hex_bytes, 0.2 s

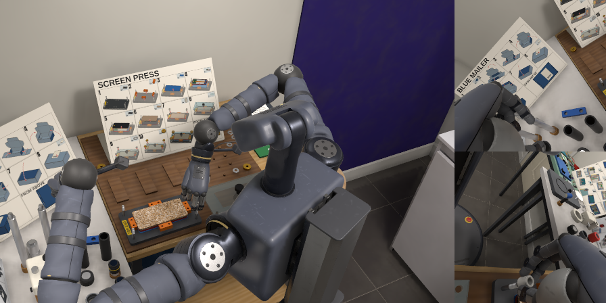R -1 1215 1059, -11 99 1, -8 0 -100, 8, tips 16 36 124, 24 60 125, 6 59 125, -10 42 57, -22 42 52. L -286 990 846, 0 100 0, 54 0 -84, 14, tips 15 -27 124, 15 -67 125, 6 -43 74, -10 -40 66, -21 -39 60. Base. Camera 1311, 5 68 73, 100 -7 0

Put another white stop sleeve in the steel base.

8157EB8317D277D807FFF8008008008008008008008008008058167F7800800800800800800800800800DB8800800800800800800800800800800800800800800800800800800
